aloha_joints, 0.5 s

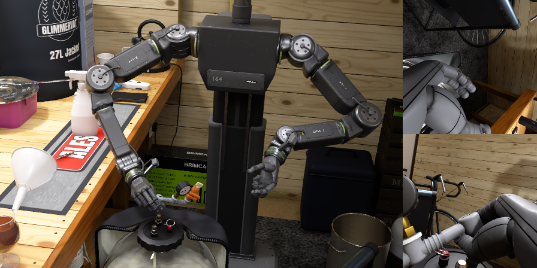R joints 64 52 -117 88 -89 -37 -164, 541 -170 860, 36 66 -66, 83 10 55, 0, tips 28 38 99, 18 47 104, 5 46 102, -9 36 47, -18 36 43. L joints 33 50 -64 120 -6 -46 -150, 536 103 983, 74 -67 12, -43 -33 84, 46, tips 13 -10 104, 20 -69 105, 5 -69 105, -8 -34 56, -18 -33 50. Torso joints 779. Camera 1878 141 1762, -89 -13 -43, -16 99 3
[0.582, 0.867, -1.121, 2.094, -0.103, -0.799, -2.610, 0.57, 0.013, -0.010, 0.104, 0.020, -0.069, 0.105, 0.005, -0.069, 0.105, -0.008, -0.034, 0.056, -0.018, -0.033, 0.050, 1.121, 0.901, -2.046, 1.540, -1.551, -0.644, -2.866, 0.00, 0.028, 0.038, 0.099, 0.018, 0.047, 0.104, 0.005, 0.046, 0.102, -0.009, 0.036, 0.047, -0.018, 0.036, 0.043, 0.779]

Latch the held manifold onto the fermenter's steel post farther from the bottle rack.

[0.796, 0.847, -1.138, 2.078, 0.789, -0.941, -2.587, 0.57, 0.013, -0.010, 0.104, 0.020, -0.068, 0.105, 0.005, -0.069, 0.105, -0.009, -0.034, 0.056, -0.017, -0.033, 0.050, 1.122, 0.902, -2.046, 1.542, -1.551, -0.642, -2.862, 0.00, 0.027, 0.061, 0.084, 0.016, 0.030, 0.097, 0.005, 0.040, 0.099, -0.009, 0.035, 0.047, -0.018, 0.035, 0.043, 0.779]
